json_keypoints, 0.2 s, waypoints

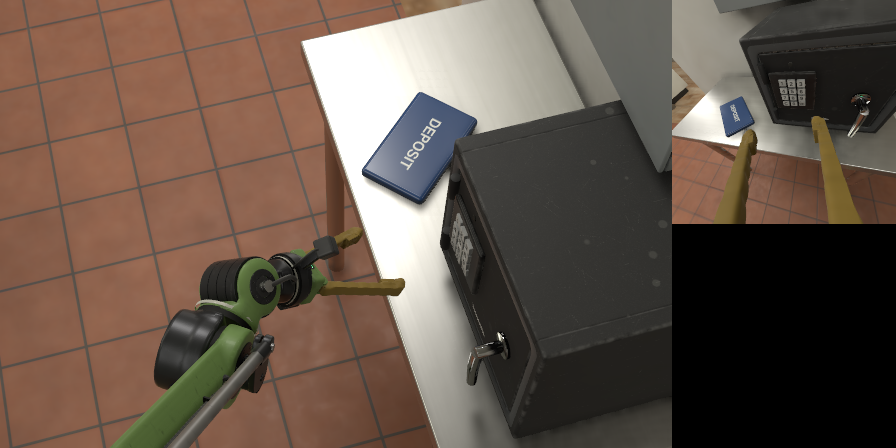R 783 6 1020, 73 -35 -58, -43 -90 1, 84. Camera 110 -323 2394, 44 25 -86, 49 -87 -1
{"arm": {"points": [694.9, 47.6, 1090.2, 805.1, 52.5, 1020.0, 760.6, -41.4, 1020.5]}}

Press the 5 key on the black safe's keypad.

{"arm": {"points": [692.4, 49.4, 1091.3, 805.2, 59.8, 1021.0, 755.6, -45.0, 1021.6]}}
